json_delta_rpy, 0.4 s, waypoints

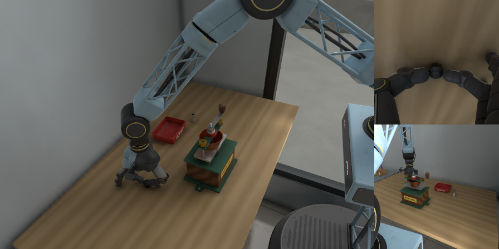R 765 267 15, 4 1 -100, 100 5 4, 22, tips 0 -25 158, 30 95 176, 0 21 160, -30 95 176. Camera 366 763 767, 32 -70 -63, -93 -37 -6

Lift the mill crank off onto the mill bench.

{"arm": {"position": {"x": -7.3, "y": -8.5, "z": 45.4}, "rotation": {"roll": -0.1, "pitch": 0.1, "yaw": -3.4}, "grip": 0.22, "thumb": {"thumb_x": 0.0, "thumb_y": -5.0, "thumb_z": 0.0}, "index": {"index_x": 0.0, "index_y": 25.7, "index_z": -15.6}, "middle": {"middle_x": 0.0, "middle_y": 5.9, "middle_z": 0.0}, "ring": {"ring_x": 0.0, "ring_y": 25.9, "ring_z": -15.1}}}
